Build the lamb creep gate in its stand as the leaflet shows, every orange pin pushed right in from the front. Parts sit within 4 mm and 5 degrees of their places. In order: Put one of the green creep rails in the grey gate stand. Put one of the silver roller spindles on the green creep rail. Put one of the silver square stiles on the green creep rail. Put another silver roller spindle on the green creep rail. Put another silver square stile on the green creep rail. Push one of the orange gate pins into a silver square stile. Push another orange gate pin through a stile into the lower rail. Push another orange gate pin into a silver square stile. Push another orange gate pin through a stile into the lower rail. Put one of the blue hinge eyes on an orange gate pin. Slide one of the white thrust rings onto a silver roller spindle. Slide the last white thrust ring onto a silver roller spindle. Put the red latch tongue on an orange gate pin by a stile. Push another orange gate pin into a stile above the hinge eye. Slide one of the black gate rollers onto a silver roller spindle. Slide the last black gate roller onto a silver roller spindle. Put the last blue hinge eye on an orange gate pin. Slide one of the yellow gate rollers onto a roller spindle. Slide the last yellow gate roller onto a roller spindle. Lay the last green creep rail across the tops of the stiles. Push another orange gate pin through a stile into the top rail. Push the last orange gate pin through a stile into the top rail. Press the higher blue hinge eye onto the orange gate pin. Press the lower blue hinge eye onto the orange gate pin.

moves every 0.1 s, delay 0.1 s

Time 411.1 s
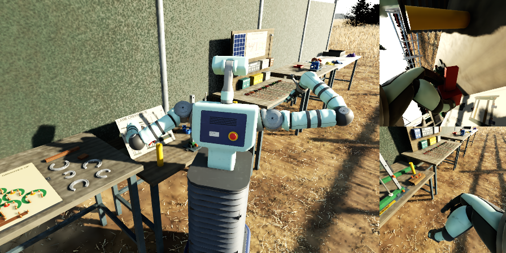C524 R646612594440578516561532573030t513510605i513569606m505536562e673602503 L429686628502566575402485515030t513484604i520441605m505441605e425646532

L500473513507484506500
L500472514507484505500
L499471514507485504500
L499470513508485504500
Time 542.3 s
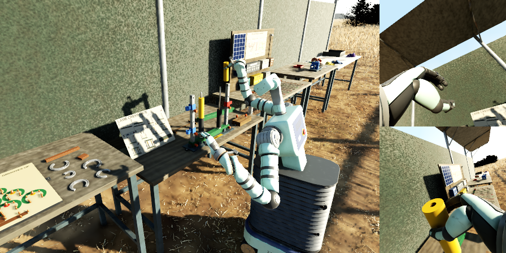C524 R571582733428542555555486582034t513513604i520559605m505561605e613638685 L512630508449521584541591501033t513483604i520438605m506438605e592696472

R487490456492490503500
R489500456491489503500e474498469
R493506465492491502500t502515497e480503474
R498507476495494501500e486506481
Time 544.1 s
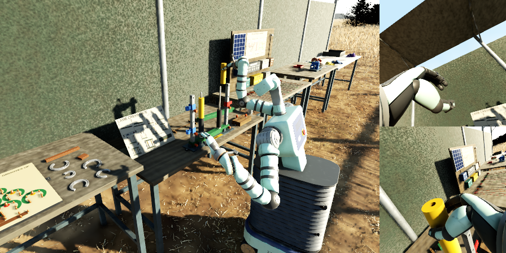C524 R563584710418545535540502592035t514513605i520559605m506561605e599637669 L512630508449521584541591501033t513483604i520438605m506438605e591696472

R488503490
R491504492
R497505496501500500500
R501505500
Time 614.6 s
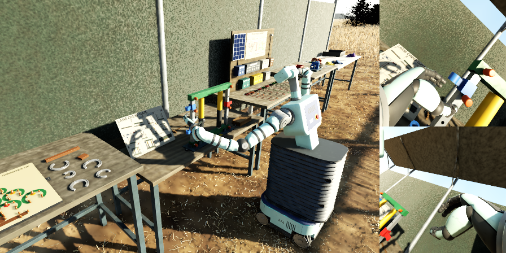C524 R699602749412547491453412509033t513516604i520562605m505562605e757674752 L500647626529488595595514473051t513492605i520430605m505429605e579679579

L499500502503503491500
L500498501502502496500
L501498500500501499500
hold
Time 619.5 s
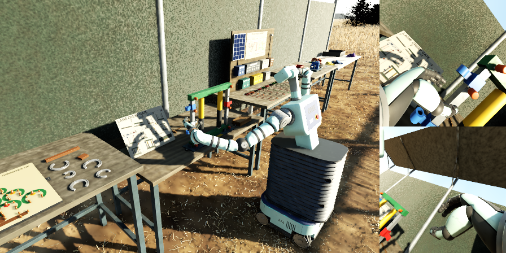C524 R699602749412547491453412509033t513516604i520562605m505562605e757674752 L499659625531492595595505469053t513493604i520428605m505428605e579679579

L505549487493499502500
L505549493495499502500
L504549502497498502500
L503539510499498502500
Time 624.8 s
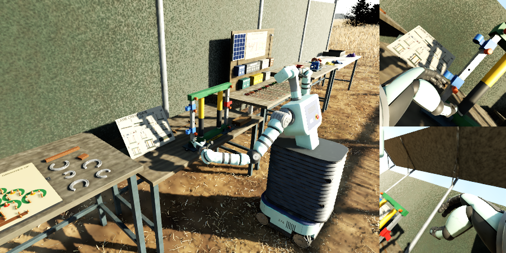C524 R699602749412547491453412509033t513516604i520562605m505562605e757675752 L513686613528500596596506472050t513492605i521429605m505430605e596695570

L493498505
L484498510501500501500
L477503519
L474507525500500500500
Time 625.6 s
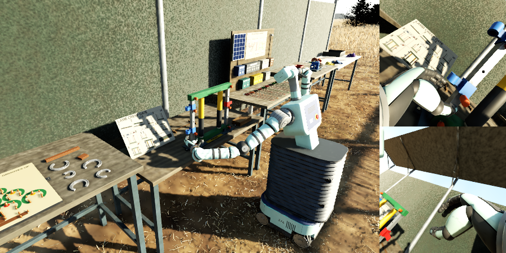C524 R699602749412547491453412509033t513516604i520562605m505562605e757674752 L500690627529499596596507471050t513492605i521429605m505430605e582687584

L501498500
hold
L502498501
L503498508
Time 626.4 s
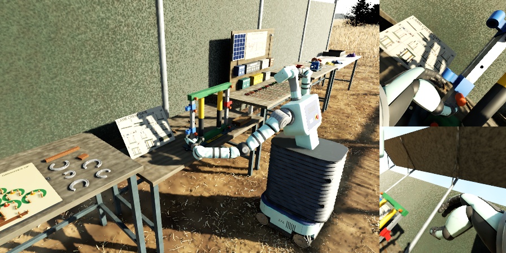C524 R699602749412547491453412509033t513516604i520562605m505562605e757674752 L502690635529500596596507472050t513492605i521429605m505430605e585691586

L505497514i499501501
L503495508
L502494502
L501493500i500501500
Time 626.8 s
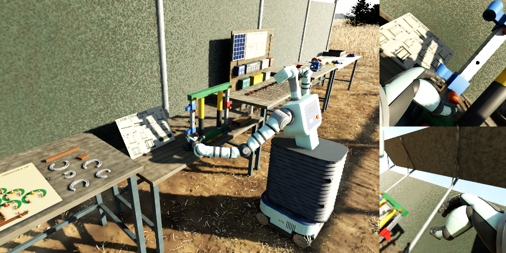C524 R699602749412547491453412509033t513516604i520562605m505562605e757674752 L503689639528500596596507472050t513492605i519430606m505430605e586693587

L501493499
hold
L502495500
Li502499500
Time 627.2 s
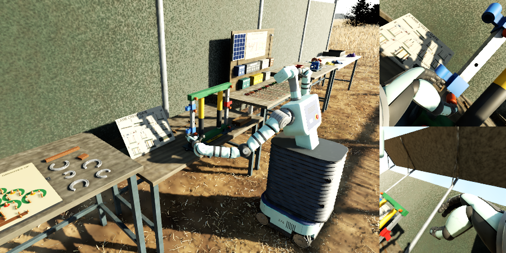C524 R699602749412547491453412509033t513516604i520562605m505562605e757674752 L503688639528500596596507472049t513492605i519431606m505430605e586693586

hold
Lt500499500i502500499m500501500
L501497500
L499496500t500494500i501502500m500503500
L499496500t500490499i501503500m500505499
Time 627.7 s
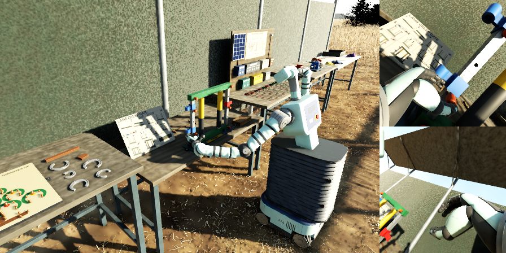C524 R699602749412547491453412509033t513516604i520562605m505562605e757674752 L503688639529499596596506472046t513491605i519433605m505431605e586693587

L499496500t500488499i501504500m500506499
L500497500t500501500i501499500m500501500
Li502498500m500499501
hold
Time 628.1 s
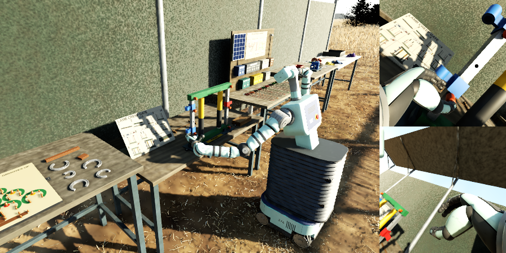C524 R699602749412547491453412509033t513516604i520562605m505562605e757674752 L502688639529499596596507472041t513488605i519435605m505434605e585692587

hold
Li502497500
Lt499504500i502492500m500496500
L502497500i503491500
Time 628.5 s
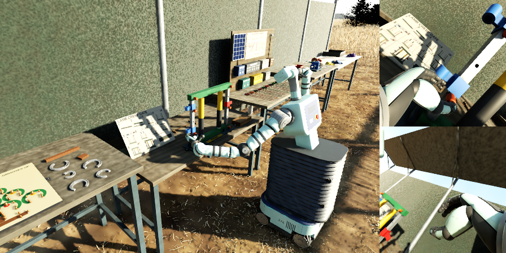C524 R699602749412547491453412509033t513516604i520562605m505562605e757674752 L502688639528499596596507472043t513489605i519434605m505433605e585692587

Lt500503500i503491500
L502498499t500501500i503493500
L502499499
L502501499i502495500
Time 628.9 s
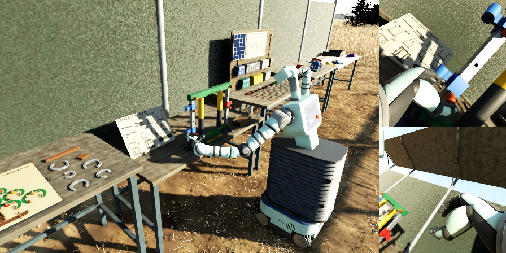C524 R699602749412547491453412509033t513516604i520562605m505562605e757674752 L503688639528500596596507472051t512492605i521428606m505430605e586693587

L501502498
L500503496
L498502489i500500499
L496501478i500501500
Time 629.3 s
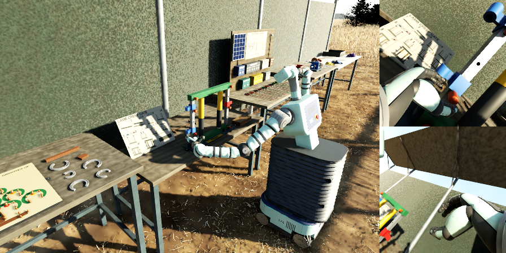C524 R699602749412547491453412509033t513516604i520562605m505562605e757674752 L502690637529500596596507472052t512492605i522425605m505430605e585692587

L497499472i499503500
L503497471i499503500
L511495473i499503500
L519492475i499502500
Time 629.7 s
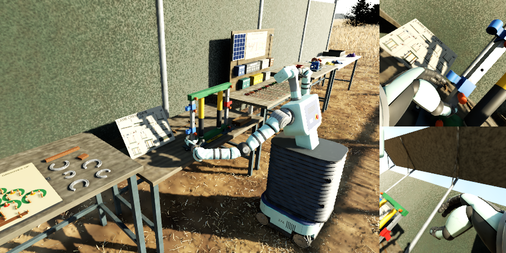C524 R699602749412547491453412509033t513516604i520562605m505562605e757674752 L503689624528500596596507472051t512492605i521429605m505430605e585690581

L524491476
L526491476500500500500
L522493481
L511496491
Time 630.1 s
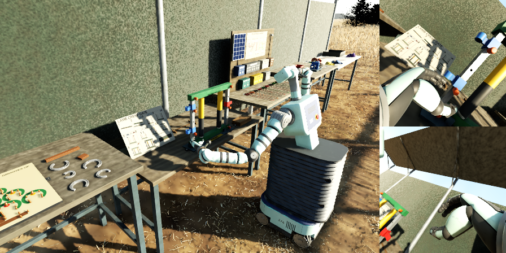C524 R699602749412547491453412509033t513516604i520562605m505562605e757674752 L513686614528501596596507472050t512492605i520430605m505430605e595695570

hold
hold
hold
hold
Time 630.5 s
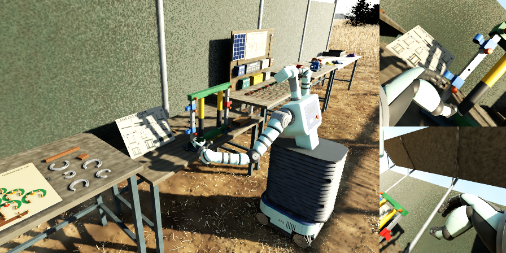C524 R699602749412547491453412509033t513516604i520562605m505562605e757674752 L513686614528500596596507472050t512492605i520430605m505430605e596695570

hold
hold
hold
hold
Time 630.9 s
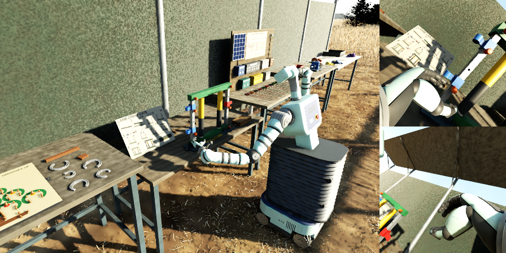C524 R699602749412547491453412509033t513516604i520562605m505562605e757674752 L513686614528500596596507472050t512492605i520430605m505430605e596695570

hold
hold
hold
hold
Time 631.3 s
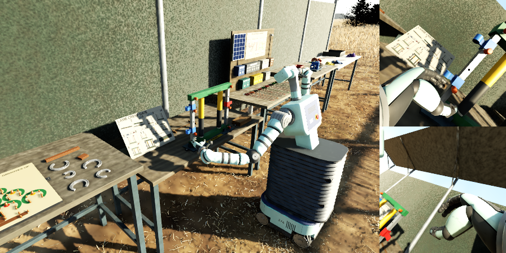C524 R699602749412547491453412509033t513516604i520562605m505562605e757674752 L513686614528500596596507472050t512492605i520430605m505430605e596695570

done
